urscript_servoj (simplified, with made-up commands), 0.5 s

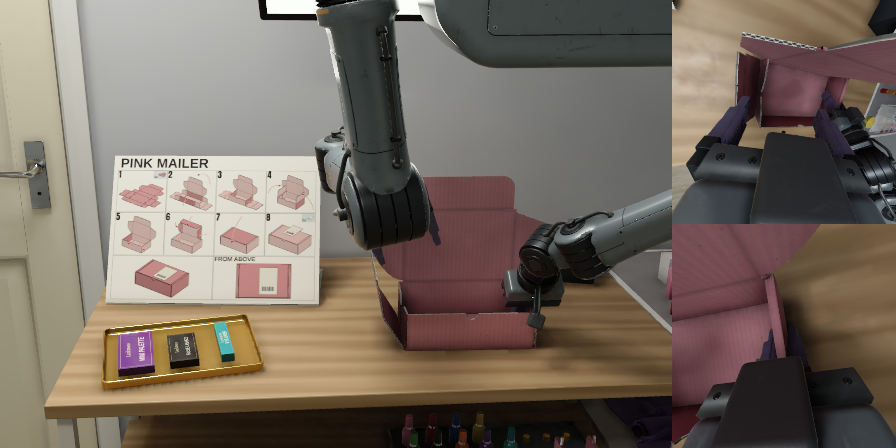R joints 10 18 -61 71 18 -44 51, 450 -111 23, 56 -2 -83, -3 -100 0, 14. L joints -3 -10 7 97 -52 -74 44, 442 105 170, 25 -33 -91, -2 -94 34, 92. Torso joints 741. Base. Camera -871 299 655, 95 -5 -32, -5 -100 0
right: servoj([0.1829, 0.3134, -1.0606, 1.2468, 0.3059, -0.7690, 0.8848])
right: rq_move(218)
left: servoj([-0.0583, -0.1733, 0.1286, 1.6904, -0.9057, -1.2977, 0.7736])
left: rq_move(7)
set_torso([0.741])
set_base([0.000, 0.000, 0.0000])

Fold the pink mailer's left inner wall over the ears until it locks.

right: servoj([0.1854, 0.3023, -1.0824, 1.2129, 0.3397, -0.7346, 0.8838])
right: rq_move(225)
left: servoj([0.0286, -0.1590, 0.4389, 1.6126, -1.1427, -1.3418, 0.7031])
left: rq_move(181)
